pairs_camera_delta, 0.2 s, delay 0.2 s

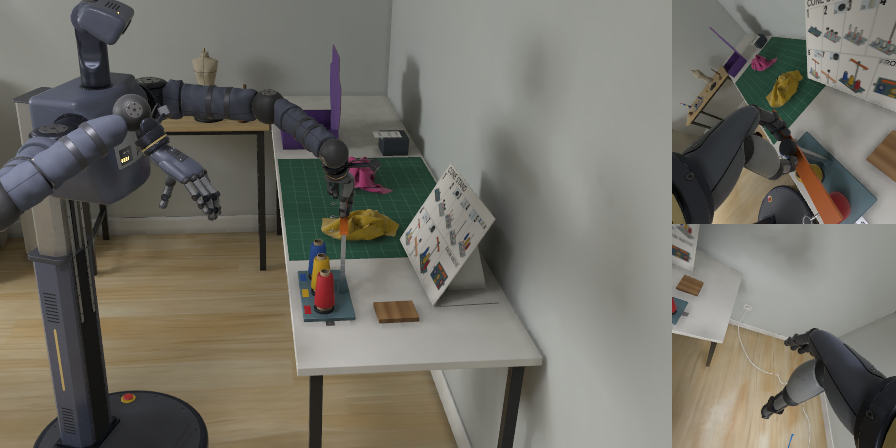R -302 -35 1608, -2 91 42, 96 13 -23, 96, tips 15 -12 123, 21 106 124, 4 106 125, -13 107 122, -28 104 102. L 24 -39 2105, -3 91 42, -19 41 -89, 34, tips 15 -22 124, 23 -71 125, 6 -71 125, -10 -40 66, -22 -39 59. Base. Camera 1903, 2 -91 -42

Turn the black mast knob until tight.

R: position x=+0 y=-2 z=+0 rotation rx=+0.0 ry=+0.0 rz=-0.1 | L: position x=+0 y=-1 z=+0 rotation rx=-0.1 ry=+0.3 rz=+0.2 grip=-9 thumb thumb_x=+0 thumb_y=-5 thumb_z=+0 index index_x=+0 index_y=+4 index_z=+0 middle middle_x=+0 middle_y=+5 middle_z=+0 ring ring_x=+0 ring_y=+0 ring_z=+0 little little_x=+0 little_y=+0 little_z=+0 | base forward=+0 left=+0 turn_left=+0.0
